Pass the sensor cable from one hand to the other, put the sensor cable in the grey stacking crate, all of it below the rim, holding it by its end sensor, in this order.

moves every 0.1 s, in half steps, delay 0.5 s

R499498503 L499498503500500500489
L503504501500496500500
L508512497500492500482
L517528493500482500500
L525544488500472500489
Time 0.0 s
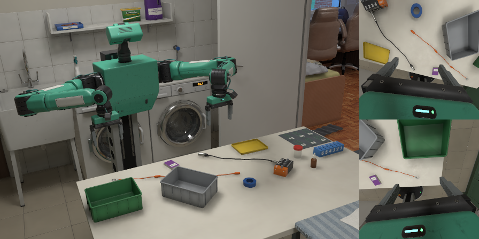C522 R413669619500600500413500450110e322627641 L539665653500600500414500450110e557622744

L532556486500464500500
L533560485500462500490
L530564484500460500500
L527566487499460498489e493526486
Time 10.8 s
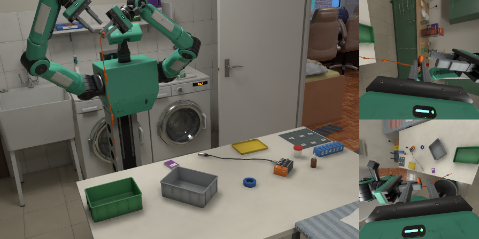C522 R414546633564576510440557443039e336583653 L416555638434548443443418496010e507587715

hold
hold
hold
hold
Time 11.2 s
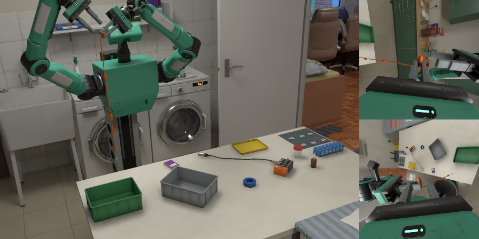C522 R414546633564577510440557443039e336583653 L416555638434548443443418496010e507587715

hold
hold
hold
hold
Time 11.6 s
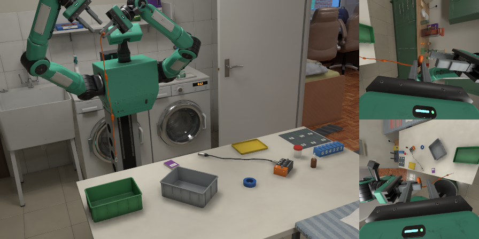C522 R414546633564577510440557443039e336583653 L416555638434548443443418496010e507587715

hold
hold
R511508505500500500491
R522518507e495508496
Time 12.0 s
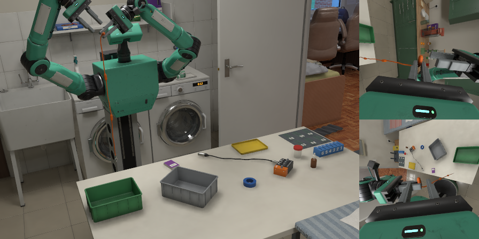C522 R414546633564577510440557443039e336583653 L416555638434548443443418496010e507587715

R530528509e496512493
R530530509
R524526508
R514516507
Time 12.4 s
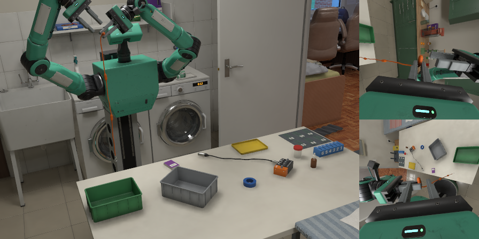C522 R414547633564576510441557443039e336583653 L416555638434548443443418496010e507587715

R507506507
hold
hold
R501498504500500500470
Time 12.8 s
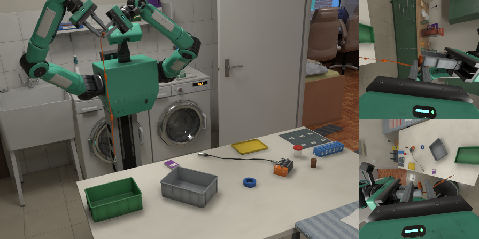C522 R420553633564577510440557444030e334585652 L416555638434548443443418496010e507587715

hold
hold
hold
hold
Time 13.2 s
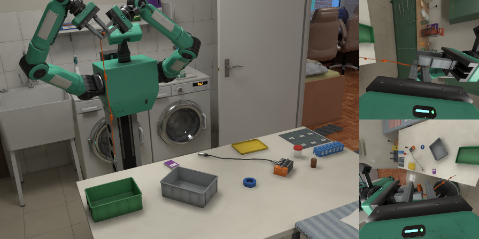C522 R421554634564576510441557443030e334586651 L416555638434548443443418496010e507587715

hold
L502498503500500500531
hold
L501498504
